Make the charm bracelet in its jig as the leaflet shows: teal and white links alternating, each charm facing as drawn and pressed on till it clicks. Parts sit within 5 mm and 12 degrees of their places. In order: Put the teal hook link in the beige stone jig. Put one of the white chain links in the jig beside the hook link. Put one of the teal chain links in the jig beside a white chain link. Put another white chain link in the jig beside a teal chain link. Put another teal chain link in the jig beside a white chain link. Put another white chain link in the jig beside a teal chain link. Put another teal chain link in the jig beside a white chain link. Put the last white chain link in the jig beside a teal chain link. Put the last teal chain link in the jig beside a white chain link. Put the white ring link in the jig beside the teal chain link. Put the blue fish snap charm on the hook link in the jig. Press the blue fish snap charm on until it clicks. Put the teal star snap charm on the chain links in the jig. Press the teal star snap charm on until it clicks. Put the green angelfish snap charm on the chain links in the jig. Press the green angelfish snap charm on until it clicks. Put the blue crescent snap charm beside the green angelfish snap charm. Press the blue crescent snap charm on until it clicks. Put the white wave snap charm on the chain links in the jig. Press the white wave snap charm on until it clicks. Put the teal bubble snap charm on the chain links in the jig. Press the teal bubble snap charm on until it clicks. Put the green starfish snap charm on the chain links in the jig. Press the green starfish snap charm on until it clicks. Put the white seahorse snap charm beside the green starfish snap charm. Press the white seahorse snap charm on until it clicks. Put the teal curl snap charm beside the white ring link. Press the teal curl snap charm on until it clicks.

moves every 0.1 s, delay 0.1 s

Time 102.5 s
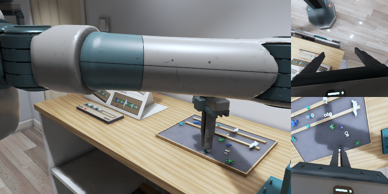C520 R549605427500600500532500405008e554522343 L363539514500600500406500534128e282492496

R499499499500500500511
R500501499
R500502499
R500504499
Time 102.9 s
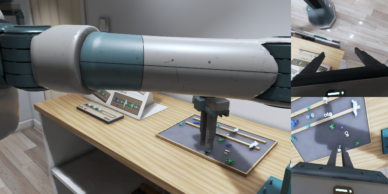C520 R549606427500600500532500405019e554522343 L363539514500600500406500534128e282492496

R499505499
R499506499
R499506499
R499505499
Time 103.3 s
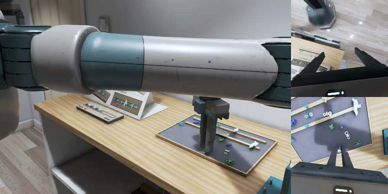C520 R549608427500600500532500405019e554523343 L363539514500600500406500534128e282492496

R499504500
hold
hold
hold
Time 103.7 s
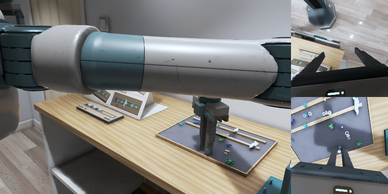C520 R549609427500600500532500405019e554523344 L363539514500600500406500534128e282492496

R499499499500500500481
hold
hold
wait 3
R500490499
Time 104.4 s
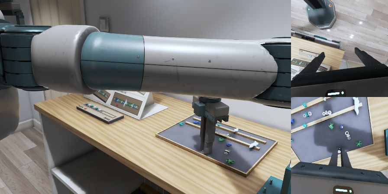C520 R549609427500600500532500405012e554523344 L363539514500600500406500534128e282492496

R498482501500499500500
R490475508500494500500
R478475516500487500500
R464480528500479500500
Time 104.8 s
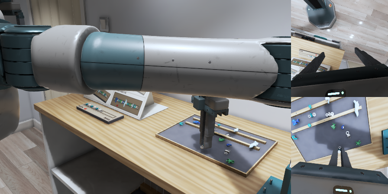C520 R546603429500600500538500407012e554522345 L363539514500600500406500534128e282492496

R453486537500474500500e508498548
R447492542500471500500e507497559
R444494544500470500500e504498564
R444496543500469500500e501498567
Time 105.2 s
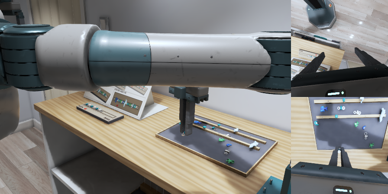C520 R532599441500600500562500422012e556522358 L363539514500600500406500534128e282491496

R444497543500469501500e497499569
R444498543500469501500e493500570
R444499543500469501500e489500571
R444499544501470500500e485499571
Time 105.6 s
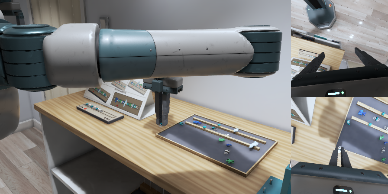C520 R513599457500600499587500450012e556521381 L363539514500600500406500534128e282491496

R444499544501470500500
R444499544501470500500
R444499544500469501500
R445500543500469501500
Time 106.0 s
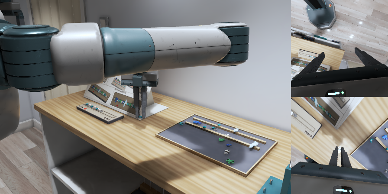C520 R494599472501600499599499484012e550521406 L363539514500600500406500534128e282492496

R445500543501469500500e465499563
R445501543501470500500
R445501544501470500500
R446503543501470501500
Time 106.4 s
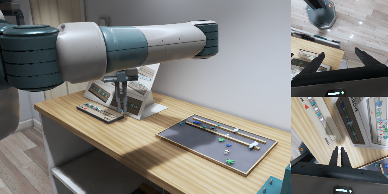C520 R475599488501600499598500522012e538521428 L363539514500600500406500534128e282492496

R448504542501469501500
R455507535501469501500
R464509528501471500500
R478510517501476500500
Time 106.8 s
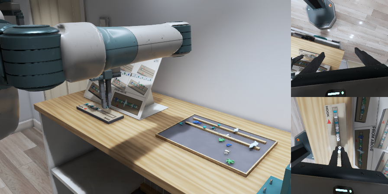C520 R457601502500600499583501556012e523523446 L363540514500600500406500534128e282492496

R490510508501482500500
hold
R500503499
hold
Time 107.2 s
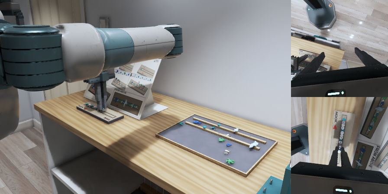C520 R453604506500600500570500571012e517525451 L363540514500600500406500534128e282492496

hold
hold
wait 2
R502499498
hold
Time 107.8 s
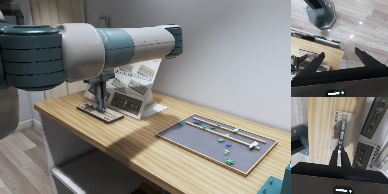C520 R453605506500600500570500571012e517525451 L363540514500600500406500534128e282492496

R502499498
hold
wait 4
R501501499500499500500
R501503499
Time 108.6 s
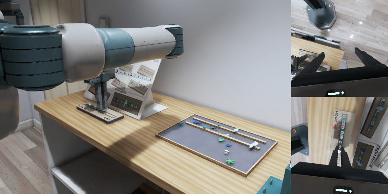C520 R454605505500600500570500571012e518525451 L363540514500600500406500534128e282492496

R500505499
R500505499
R501505498
R501504499
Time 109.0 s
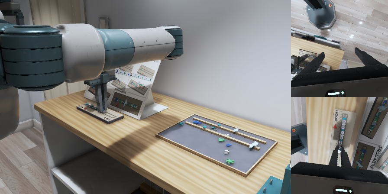C520 R454606505500600500570500572012e518526451 L363540514500600500406500534128e282492496

hold
R500501499
hold
hold
R500500499500500500510
